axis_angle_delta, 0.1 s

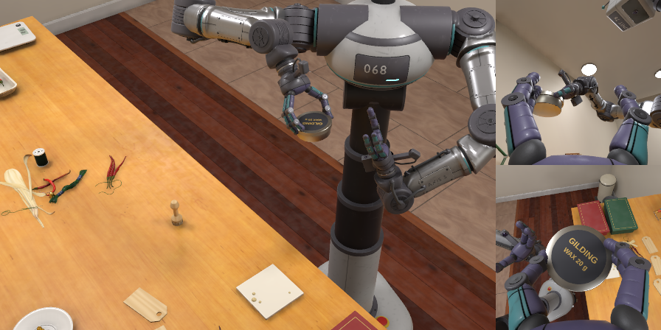R 361 -133 368, 61 48 -63, 63 -78 2, 56, tips 0 -35 96, 8 30 97, -8 35 97. L 311 -27 328, -7 -36 93, -100 4 -6, 76, tips 0 44 96, 8 -43 97, -8 -43 97. Camera 1211 -114 994, -75 -12 -65, -13 99 -4

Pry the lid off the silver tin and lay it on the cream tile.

right position: -2.3 3.9 1.3; rotation: 0.18 -0.16 0.97 4.6; gripper: 4.1; thumb: 0.0 4.3 -1.8; index: 0.0 -3.9 -1.6; middle: 0.0 -3.7 -1.0
left position: 0.0 0.0 0.0; gripper: 7.6; thumb: 0.0 0.0 0.0; index: 0.0 0.0 0.0; middle: 0.0 0.0 0.0
